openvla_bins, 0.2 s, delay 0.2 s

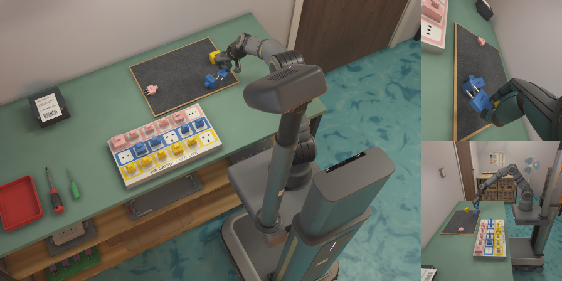R 55 -284 1730, 15 43 89, -90 -32 30, 6, tips 13 26 104, 13 52 105, 5 37 54. Base. Camera 1415, -3 -52 -85

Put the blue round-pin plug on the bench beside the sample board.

159 125 137 133 145 162 0 128 128 128 128 128 128 128 128 128 128 128 128
